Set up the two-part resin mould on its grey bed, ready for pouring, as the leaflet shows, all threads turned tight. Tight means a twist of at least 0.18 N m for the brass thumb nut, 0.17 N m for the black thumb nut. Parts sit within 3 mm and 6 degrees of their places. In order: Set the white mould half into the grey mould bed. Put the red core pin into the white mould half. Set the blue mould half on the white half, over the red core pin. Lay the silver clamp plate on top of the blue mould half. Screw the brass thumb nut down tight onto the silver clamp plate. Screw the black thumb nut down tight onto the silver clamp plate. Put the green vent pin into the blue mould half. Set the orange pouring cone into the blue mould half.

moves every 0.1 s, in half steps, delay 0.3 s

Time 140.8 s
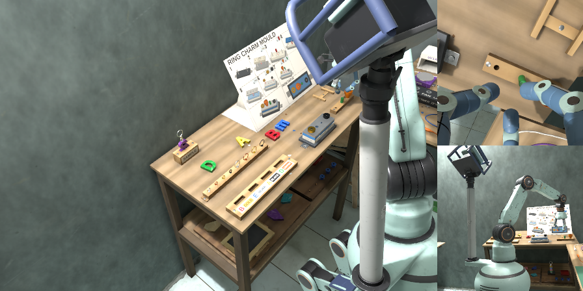C542 R599709545500600500574501568027t500479646i518510647m482511647e594611466

hold
hold
R504520502t500502499i496498498m504497498
R508538503t500509496i488493494m513493494
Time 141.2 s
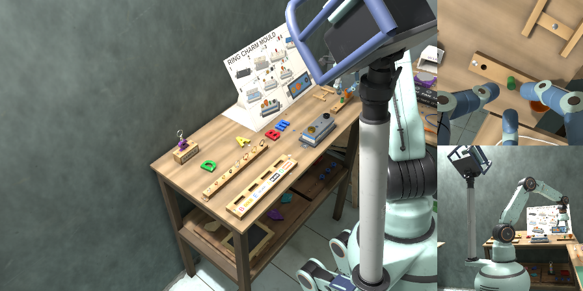C542 R601713547500600500573500569027t500479646i518510647m482511647e595613468

R506544503498500500500t500504499i495497498m505497498
R502538500t500510496i488493494m512493493
R500530500t500495502i505503503m495503503
R500520498t500496503i506504504m494504504
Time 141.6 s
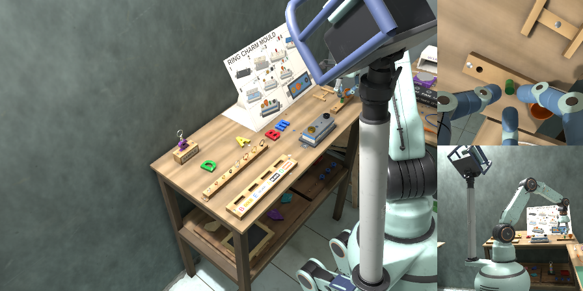C542 R602718548500600500573500569014t500483644i512507644m488507644e595614470

R498514498t500494504i509506505m491505506
Rt500498502m494503503
Rm498501500
Ri501500500
